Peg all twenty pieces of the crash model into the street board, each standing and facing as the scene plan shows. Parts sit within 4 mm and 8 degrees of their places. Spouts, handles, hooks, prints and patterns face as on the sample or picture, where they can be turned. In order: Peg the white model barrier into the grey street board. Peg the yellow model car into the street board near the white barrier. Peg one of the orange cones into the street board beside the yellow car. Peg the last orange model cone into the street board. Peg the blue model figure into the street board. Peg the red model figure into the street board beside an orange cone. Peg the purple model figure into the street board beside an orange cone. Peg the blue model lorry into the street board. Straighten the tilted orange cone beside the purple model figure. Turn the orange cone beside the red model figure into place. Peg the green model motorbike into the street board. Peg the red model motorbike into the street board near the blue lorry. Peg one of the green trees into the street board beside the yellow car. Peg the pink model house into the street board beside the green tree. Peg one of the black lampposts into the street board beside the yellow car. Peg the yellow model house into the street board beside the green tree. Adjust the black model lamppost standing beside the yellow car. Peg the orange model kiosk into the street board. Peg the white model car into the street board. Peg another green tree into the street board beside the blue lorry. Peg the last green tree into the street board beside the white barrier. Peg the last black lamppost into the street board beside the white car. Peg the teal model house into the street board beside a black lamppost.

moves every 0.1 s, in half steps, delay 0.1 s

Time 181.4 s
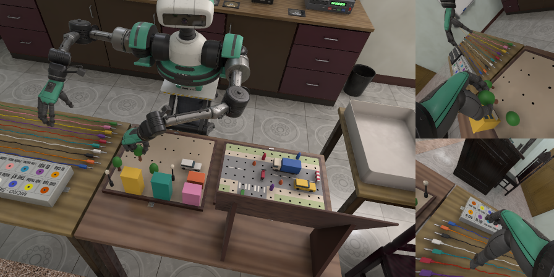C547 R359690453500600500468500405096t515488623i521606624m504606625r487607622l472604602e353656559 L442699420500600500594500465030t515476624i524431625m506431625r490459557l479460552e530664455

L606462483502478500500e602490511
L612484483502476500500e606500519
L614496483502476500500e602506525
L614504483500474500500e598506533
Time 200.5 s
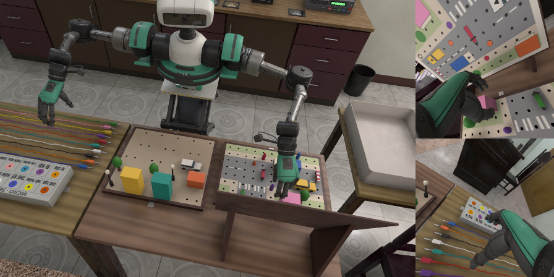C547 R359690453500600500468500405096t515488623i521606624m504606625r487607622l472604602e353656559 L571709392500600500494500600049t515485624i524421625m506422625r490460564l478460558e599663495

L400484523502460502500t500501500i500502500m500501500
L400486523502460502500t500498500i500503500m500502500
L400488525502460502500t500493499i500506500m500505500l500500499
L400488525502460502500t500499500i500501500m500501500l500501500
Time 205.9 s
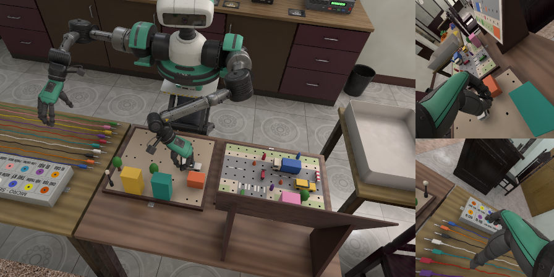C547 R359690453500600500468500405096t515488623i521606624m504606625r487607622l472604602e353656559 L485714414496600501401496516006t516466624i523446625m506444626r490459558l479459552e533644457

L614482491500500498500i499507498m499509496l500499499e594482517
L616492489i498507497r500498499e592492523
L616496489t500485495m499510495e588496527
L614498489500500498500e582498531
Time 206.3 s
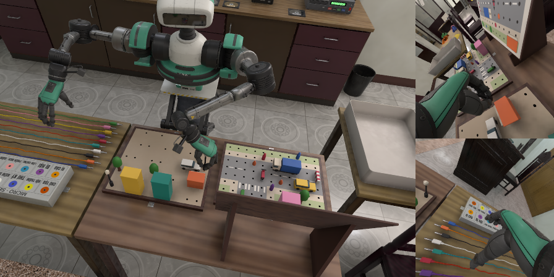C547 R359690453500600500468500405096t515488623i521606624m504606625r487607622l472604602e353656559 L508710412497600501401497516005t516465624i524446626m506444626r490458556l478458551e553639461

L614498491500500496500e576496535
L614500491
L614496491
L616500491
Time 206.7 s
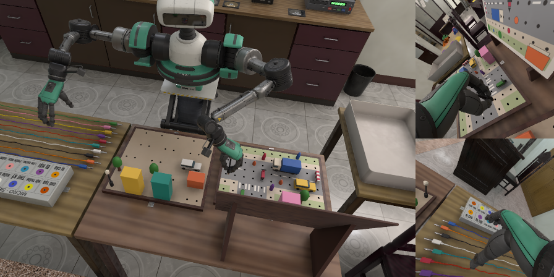C547 R359690453500600500468500405096t515488623i521606624m504606625r487607622l472604602e353656559 L531709410498600501401498517005t516465624i524446625m506444626r490457556l478458551e569639468

L616498489500500498500t499486496i499506498m500509496
L616498489498500496500t499485495i499507498
L614498491
L614498491t499486495i498506498
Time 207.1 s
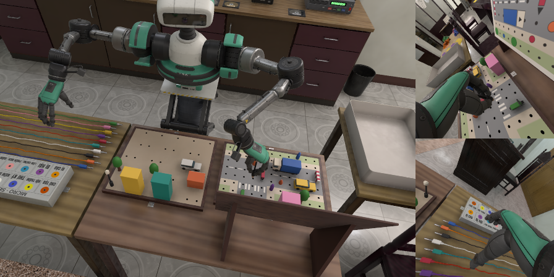C547 R360690453500600500468500405096t515488623i521606624m504606625r487607622l472604602e353656559 L555709408499600501401499517006t516466624i524446625m507444626r490457556l478458551e583642477

L614498491500498498500t499488496i498505498
L616498491t499489496i499504498m499508496
L614498489t500487496m499509496
L614500489500500496500t500488497m499508496
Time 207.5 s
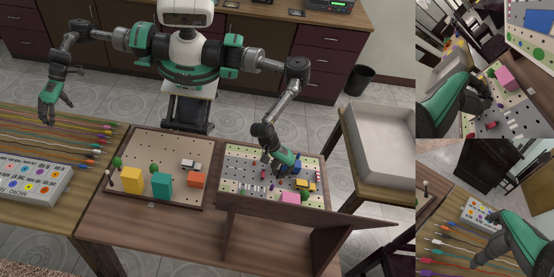C547 R360690453500600500468500405096t515488623i521606624m504606625r487607622l472604602e353656559 L576709406500600501401500516006t515466624i524446625m507444626r490457556l478458551e592647485

L614502491t500487496m499509496
L614506491t500486495i498505498m499510495
L612516491498500498500t500484495i498506498
L606534491
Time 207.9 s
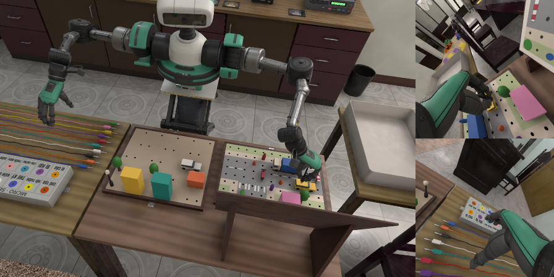C547 R359690453500600500468500405096t515488623i521606624m504606625r487607622l472604602e353656559 L602710404501600501401501516005t515466624i524446625m506444626r490457556l478458551e596650491

L594550491
L570564493
L542568494498500498500
L516560496
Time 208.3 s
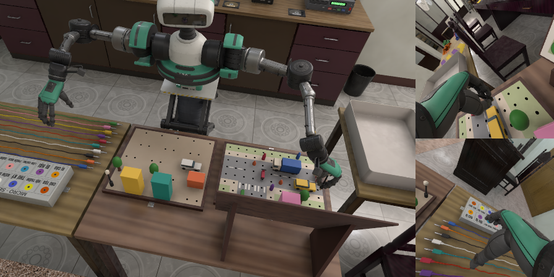C547 R360690453500600500468500405096t515488623i521606624m504606625r487607622l472604602e353656559 L622719403502600501401501516005t515465624i524446625m506444626r490457556l478458551e596654491

L504546498
L500530500t500487495i499505498
L498518500t500489497i499504499m499509496
L498508500
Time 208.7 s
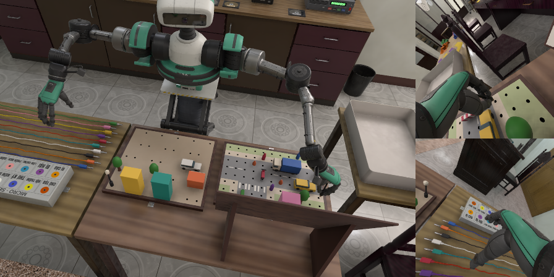C547 R359690453500600500468500405096t515488623i521606624m504606625r487607622l472604602e353656559 L624729402502600500401502516005t515465624i524446625m506444626r490457556l478458551e595657489

hold
hold
hold
hold
L500502498500500502500t500488496m500509495
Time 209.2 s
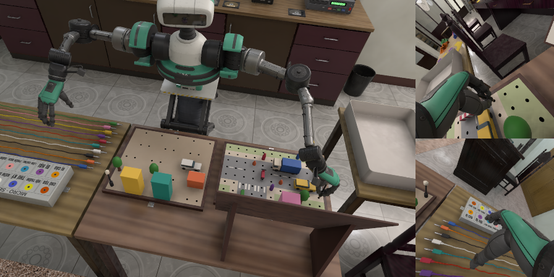C547 R359690453500600500468500405096t515488623i521606624m504606625r487607622l472604602e353656559 L624730402503600500401502516006t515466625i524446626m505444626r490457556l478458551e595657488

L500504498502500506500i498505498
L500506498t499487495
L500506500
L500510502
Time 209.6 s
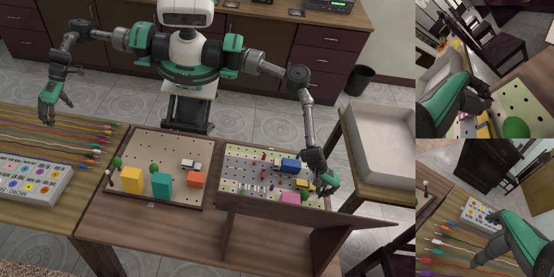C547 R360690453500600500468500405096t515488623i521606624m504606625r487607622l472604602e353656559 L624731402500600501401500516006t515466624i523446626m506445626r490457556l478458551e595657488

L502512502t499489497i500503499m500508496
hold
L500504500t500488496i499504498
Lt500486495m500509495
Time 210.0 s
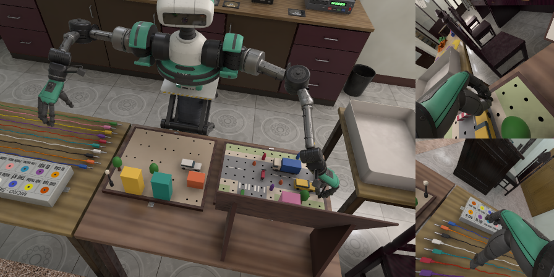C547 R359690453500600500468500405096t515488623i521606624m504606625r487607622l472604602e353656559 L624732402500600501401500516006t515466624i524446625m506444626r490457556l478458551e594658487

Lt500484495i498505498m499510495
Lt500484495
Li499506498
Lt500485495m500511495
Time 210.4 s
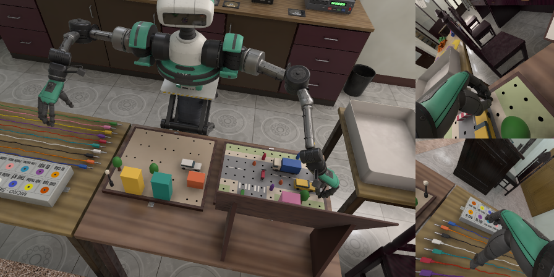C547 R359690453500600500468500405096t515488623i521606624m504606625r487607622l472604602e353656559 L624733402500600501401500516005t515465624i523446625m506444626r490457556l478458551e594658487

hold
Lt500482494i498508497m500513494
L500506500500500502500t502472488i497513494m499517490r500500501l500500501
L502512500500500504500t502470486i496514494m498519489
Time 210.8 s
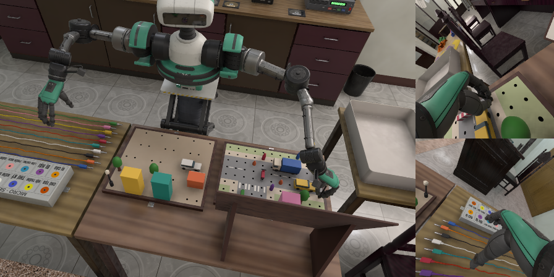C547 R359690453500600500468500405096t515488623i521606624m504606625r487607622l472604602e353656559 L624733402500600501401500516005t515465624i524446625m507444626r490457556l478458551e594658487

L502514500t503469486m499519489
L502512502t502472487m501520489r500500499l501500500
L500508502502500500500m500520489
hold
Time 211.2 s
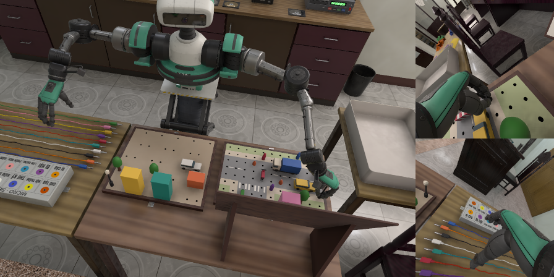C547 R359690453500600500468500405096t515488623i521606624m504606625r487607622l472604602e353656559 L624734402498600501401498516003t515463624i523447625m505443626r490457556l478458552e594658487

hold
Lm500522487
hold
hold
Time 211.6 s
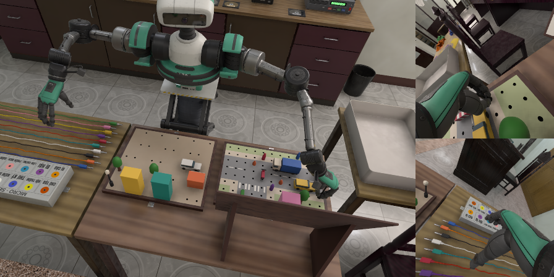C547 R359690453500600500468500405096t515488623i521606624m504606625r487607622l472604602e353656559 L624735402499600502401498516003t515463624i522447625m505443626r490457556l478458551e594658487

L500506500m500520488
L500508500
L500510500
hold
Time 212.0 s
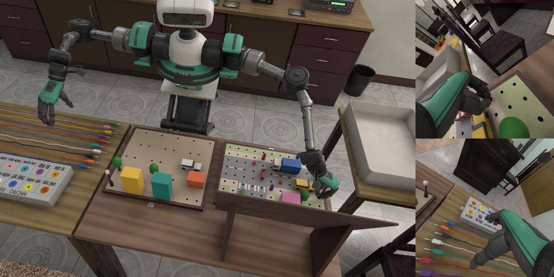C547 R359690453500600500468500405096t515488623i521606624m504606625r487607622l472604602e353656559 L624735402499600501401498516003t515463624i522447625m505443626r490457556l478458551e594658486

L500510502
hold
hold
Lt501472487m500521487
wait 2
L500506502t500485495i499506498m500511495
L500502500t501500500i500500501m500501500
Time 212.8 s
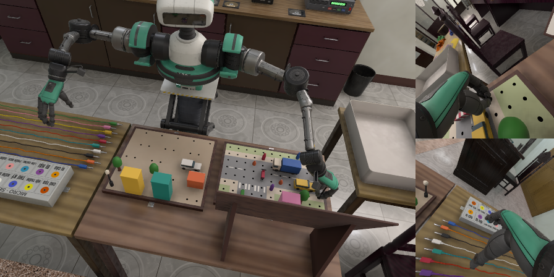C547 R359690453500600500468500405096t515488623i521606624m504606625r487607622l472604602e353656559 L624735402499600501401499516003t515463624i522447625m505443626r490457556l478458551e594659486

Lt500501500i500499500m500499500
Lt500501500i500498500m501498500
L502502502t500501499i500498499m500498499
L502496502t500502500i500497500m500498500
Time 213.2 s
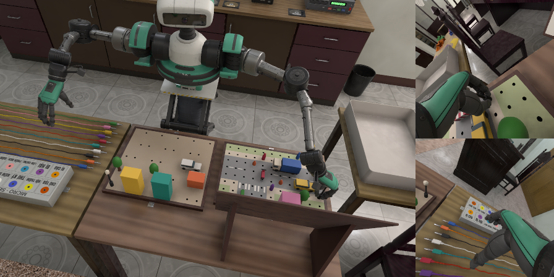C547 R359690453500600500468500405096t515488623i521606624m504606625r487607622l472604602e353656559 L624735401498600502401498516007t515465624i523446625m504441626r490457556l478458551e594659486

L502484502t500509500i501488500m500492499r500501504l500502502
L500466502t500510501i500486500m501492500l501502503
L500438500t500507501i500490500m502494500r500502507l501502506
L500416500t500501500i500497500l500501505
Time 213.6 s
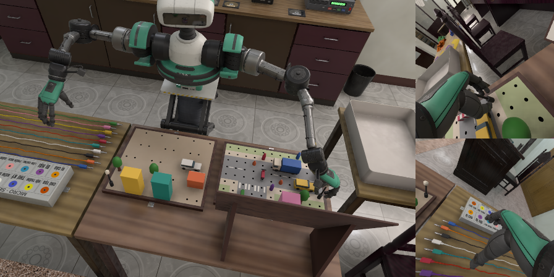C547 R360690453500600500468500405096t515488623i521606624m504606625r487607622l472604602e353656559 L624731402498600502401498516025t515474624i523434625m505433626r490458559l479460553e594658487

L500404500m501500500r500500503l500501503
L500410502r500500502l500500502
L498442502498500498500r500500502l500500502
L498478502498500496500
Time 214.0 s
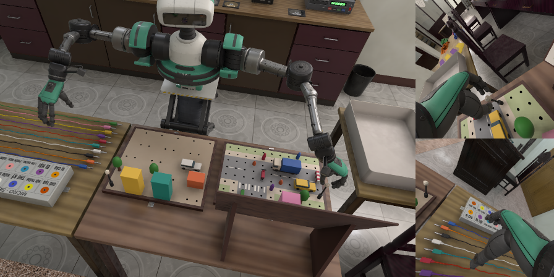C547 R359690453500600500468500405096t515488623i521606624m504606625r487607622l472604602e353656559 L624714402498600502401498516025t515473624i523433625m506433626r490459563l479461558e596654491

Lr500500502
Lr500501501
hold
Lt500496500i500504500m500506499
hold
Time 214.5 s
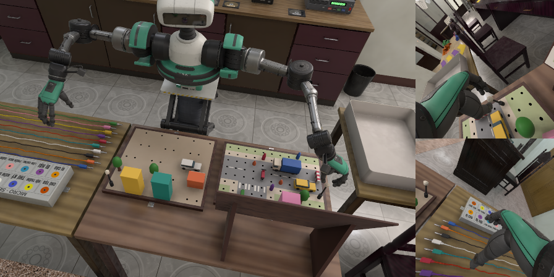C547 R360690453500600500468500405096t515488623i521606624m504606625r487607622l472604602e353656559 L624712402500600501401500516025t515473624i523433625m506433626r490460566l478461559e597654491

Lt500496500i500504500
Lt500497500i500504500m500504500
Lt500497500i500504500m500504500
Lt500497500i500504500
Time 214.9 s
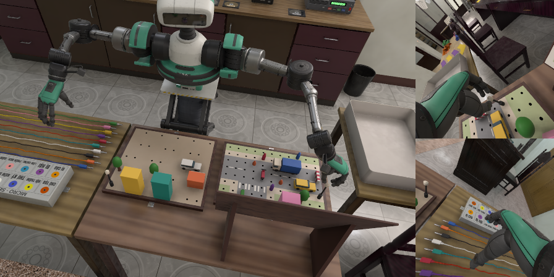C547 R360690453500600500468500405096t515488623i521606624m504606625r487607622l472604602e353656559 L624712402500600501401500516016t515469624i523438625m506439625r490460566l478461559e597654491

Lt500496500i500505500m500504500
Lt500496500i500504500m500504500
Lt500496500i500505500m500504500
Lt500496500i500505500m500504500
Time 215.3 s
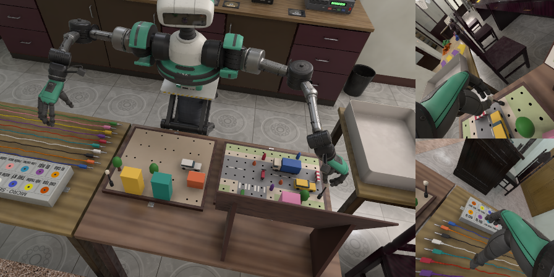C547 R359690453500600500468500405096t515488623i521606624m504606625r487607622l472604602e353656559 L624712402500600501401500516006t515465624i523443625m506444625r490460566l478461559e597654491

Lt500496500i500505500m500504500
Lt500496500i500504500
Lt500496500m500502500
Lt500499500m500501500
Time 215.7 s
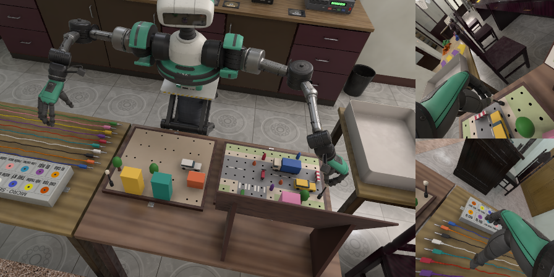C547 R360690453500600500468500405096t515488623i521606624m504606625r487607622l472604602e353656559 L624712402500600501401500516000t515460624i524448626m506448625r490460566l478461559e597654491

Lt500495498i499504499m500503499r500500499
Lt501489495i498507497m499506497r500500497l501500497
Lt502483493i498509496m499508496
Lt501492497i499504498m500504498r500500497l501499497
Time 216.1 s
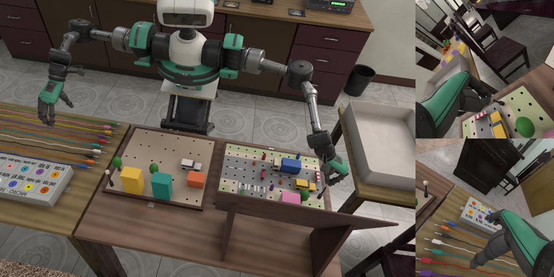C547 R360690453500600500468500405096t515488623i521606624m504606625r487607622l472604602e353656559 L624712402500600501401500516000t515458623i523451625m506450625r490460564l479461558e597654491

L502502500t501498500i500501500m500501500r500500497l501499498
L502510500r500500497l500500498
L502514502i499502499r500499498l500500498
L500516502t500497499
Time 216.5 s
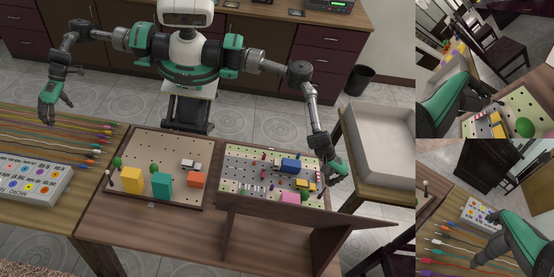C547 R359690453500600500468500405096t515488623i521606624m504606625r487607622l472604602e353656559 L624713402500600501401500516000t515459624i524450626m506450625r490460561l479460555e597654491

L500516502
L500522502t500496499
L502526504t501490497i499504499m500501500l500500501
L502532504t502484494i498507497m500503499r499499499l500499500
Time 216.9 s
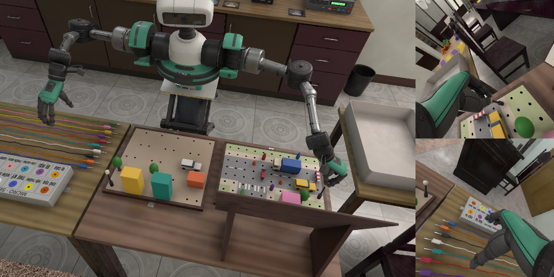C547 R359690453500600500468500405096t515488623i521606624m504606625r487607622l472604602e353656559 L624714402500600500401500516000t515460624i523450625m505454622r491459560l479460554e597655491

L504534504t502482493i498508497m500504499r499499498l500499498
Lt501486495i498507497m500502500
Lt499494498i498505498m500498502r500499498
Lt500494498r500499500l501500500
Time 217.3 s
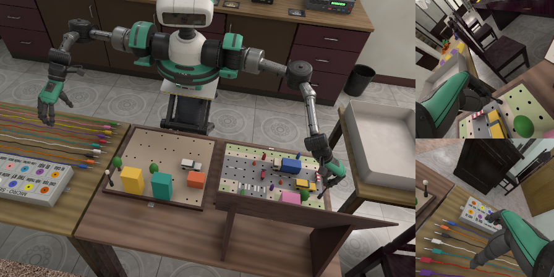C547 R359690453500600500468500405096t515488623i521606624m504606625r487607622l472604602e353656559 L624716402500600500401500517000t516457624i524450625m505457621r490458558l478459553e597655491

Lt500492497i498505498r500500501
Lt500491497m501498502
Lt500490496
Lt500489496i498506498m500499501r500500499
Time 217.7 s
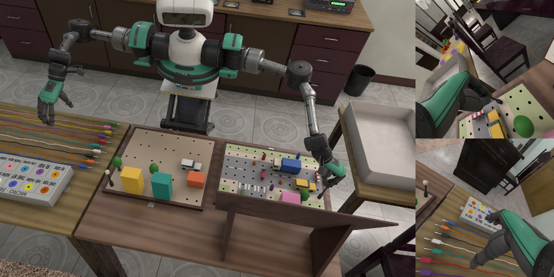C547 R359690453500600500468500405096t515488623i521606624m504606625r487607622l472604602e353656559 L624716403501600500401501516000t516458624i524450625m505457621r490458559l479459553e597655491

Lt500488495i498506497
L504516502t500487495i498507497r500499499l500500499
L502520502t501485494m501500500r500499499
L500522502i497508497r500499498l500499499
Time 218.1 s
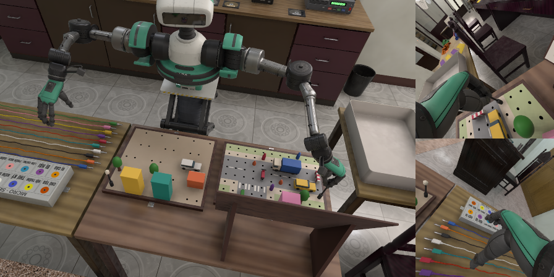C547 R359690453500600500468500405096t515488623i521606624m504606625r487607622l472604602e353656559 L624716403501600500401501516000t516457624i524451625m505457621r490458558l479459552e597655492

L502522502m500501500l500499499
Li497508497
hold
hold
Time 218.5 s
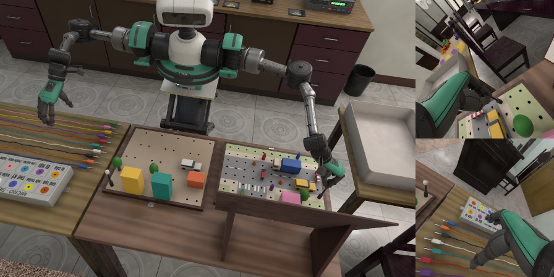C547 R359690453500600500468500405096t515488623i521606624m504606625r487607622l472604602e353656559 L623717403501600500401501516000t516456623i525450625m505457621r490457556l478458551e597655492

hold
hold
Lm500499500
hold
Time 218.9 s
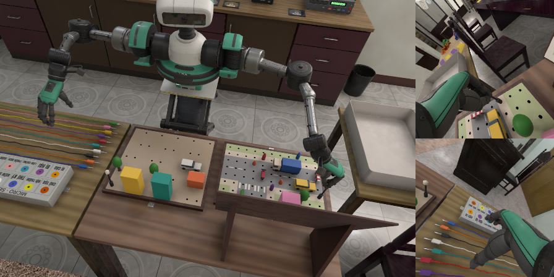C547 R359690453500600500468500405096t515488623i521606624m504606625r487607622l472604602e353656559 L623717403501600500401501516000t516456623i525451625m505458621r490457556l478458551e597656492

hold
L502520506
L500522508t500489496i497506498m501498502r500499498l500500499
L502524506t499499499i498501499m501494503l500499498
L504524504t499500500i499500500m500494504r499500500l501500500
